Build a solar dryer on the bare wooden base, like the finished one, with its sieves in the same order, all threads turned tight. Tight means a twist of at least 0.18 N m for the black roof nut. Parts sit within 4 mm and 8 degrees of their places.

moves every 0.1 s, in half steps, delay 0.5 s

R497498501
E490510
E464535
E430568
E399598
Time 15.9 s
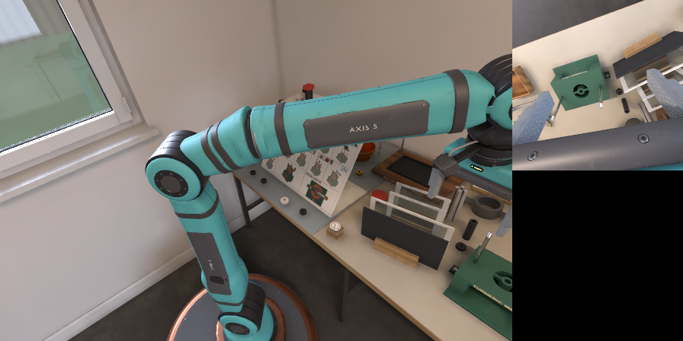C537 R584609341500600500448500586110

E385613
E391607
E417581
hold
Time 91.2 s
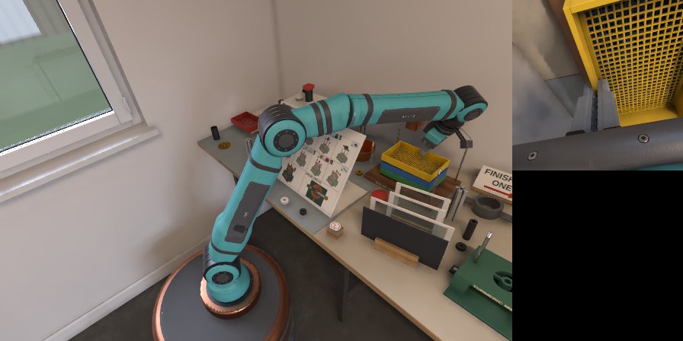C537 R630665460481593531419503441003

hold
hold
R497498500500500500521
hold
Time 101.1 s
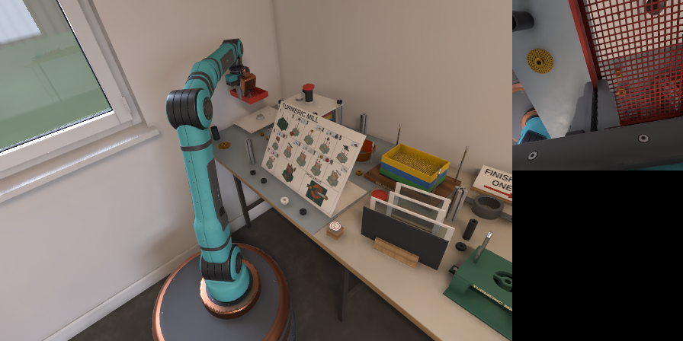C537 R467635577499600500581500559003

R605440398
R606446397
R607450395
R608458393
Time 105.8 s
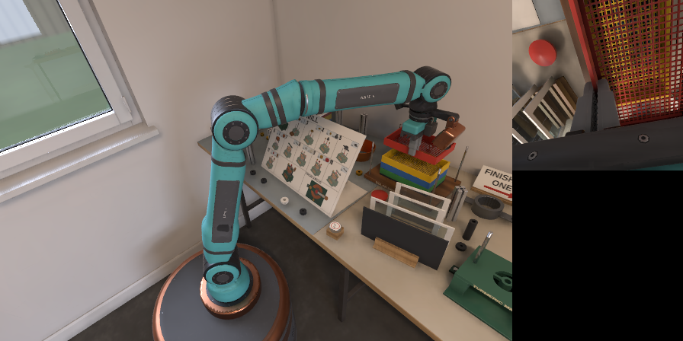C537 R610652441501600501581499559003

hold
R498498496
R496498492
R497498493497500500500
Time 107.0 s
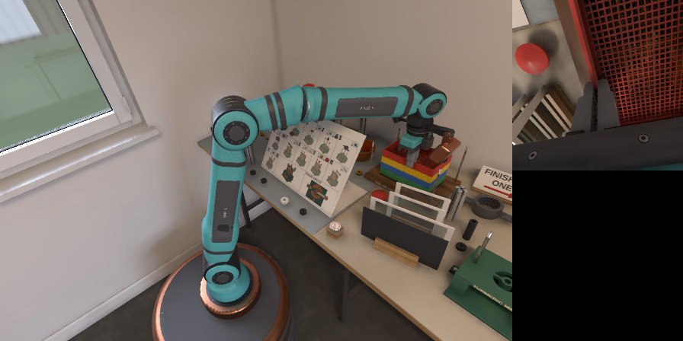C537 R610661440501600500581499559003

hold
hold
hold
hold
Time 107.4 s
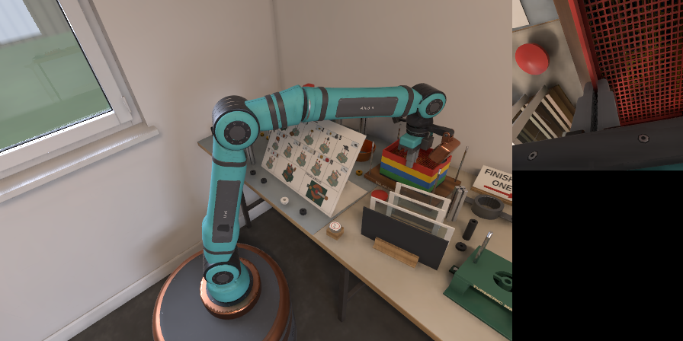C537 R610661441501600500581500559011

R497486500
R497470500
R498444499
R501426496500500500516
R510418480
R518422461
R532436435
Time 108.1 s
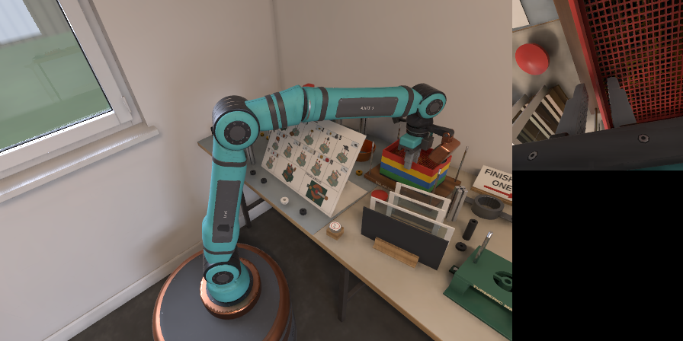C537 R610660441500600500581500559024

R541450416
R542468414500504500500
R536482423498510499500
R531494436498530499500
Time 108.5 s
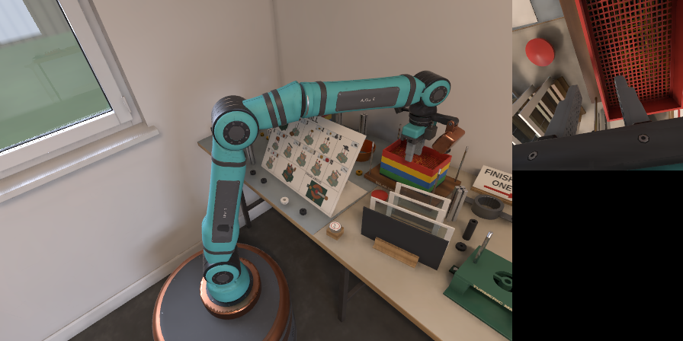C537 R611648439500600500581500559040

R528498442500552500500
R527504442500574500500
R528510440500586500500
R526514446500580500500
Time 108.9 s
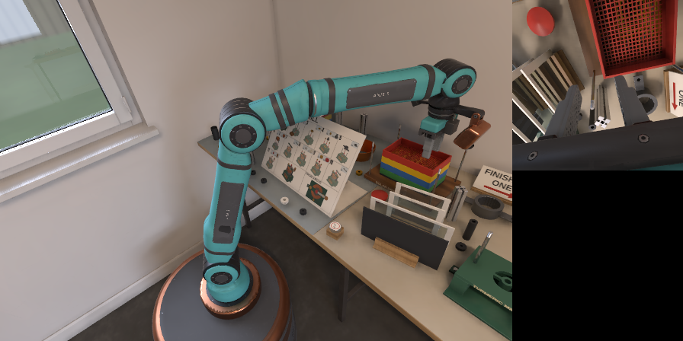C537 R619640425500600500582500558040

R523518452500564500500
R519532462500538500500
R516542466
R509544477
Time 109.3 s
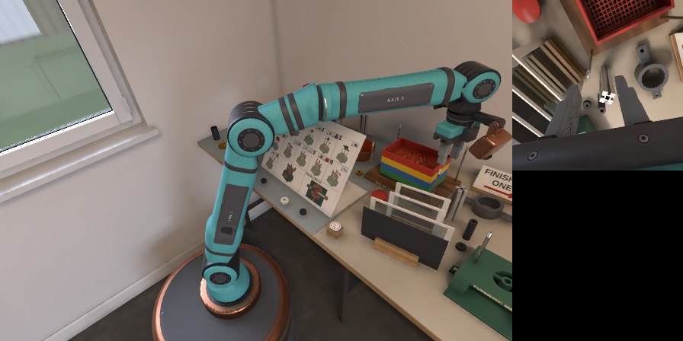C537 R624641414500600500596500528040

R503536488
R498522496500500500500
hold
hold
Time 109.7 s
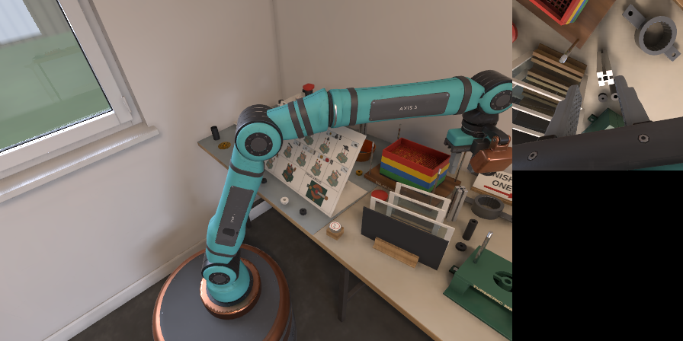C537 R629645405500600500600500492040

R498496500
hold
hold
hold
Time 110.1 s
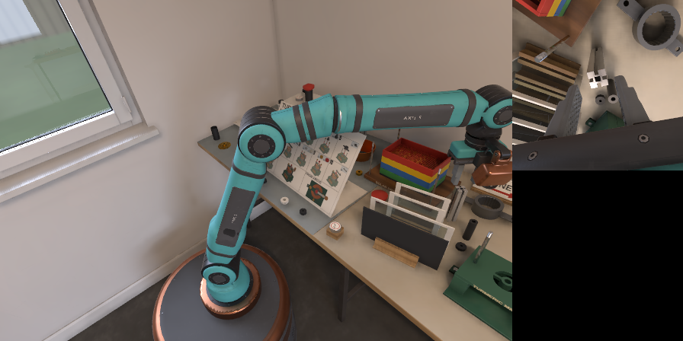C537 R630652403500600500600500492040

R498510502
R498526502
R498546502
R498556500
R498552500
R498540500
R498520500
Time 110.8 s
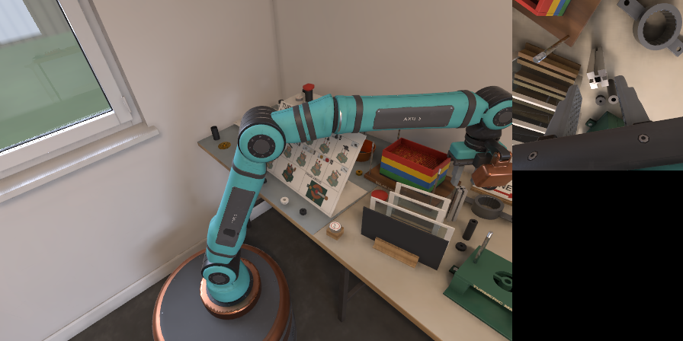C537 R630653403500600500600500492040

R496506500
hold
R496496500500500498493
hold
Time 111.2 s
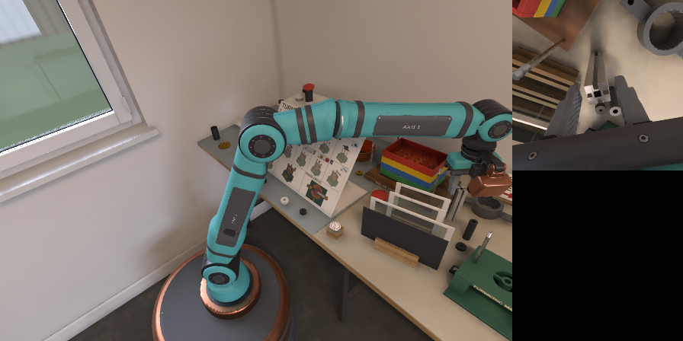C537 R630662403500600500600500492040

R498496500500500500493
hold
R498498500500500500493
hold
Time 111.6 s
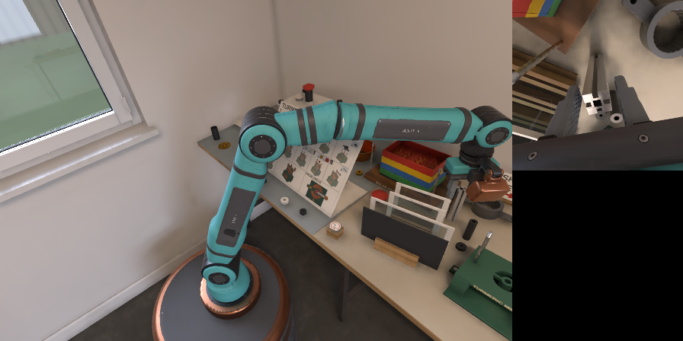C537 R630664403500600500600500492039

hold
hold
R498484502500500500493
R498468502500500500504
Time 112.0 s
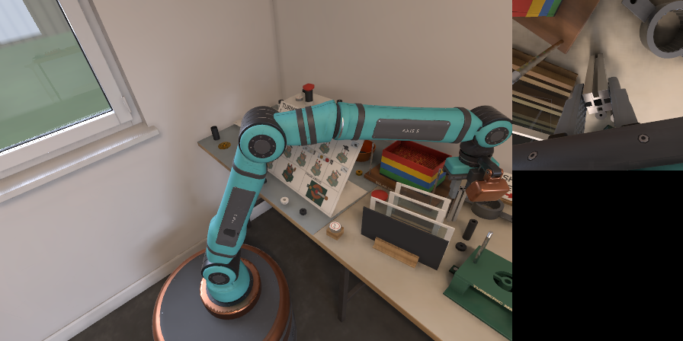C537 R630664403500600500600500492023

R498438502
R496414500
R496396500
R496390502500494500500
R494390504500478500500
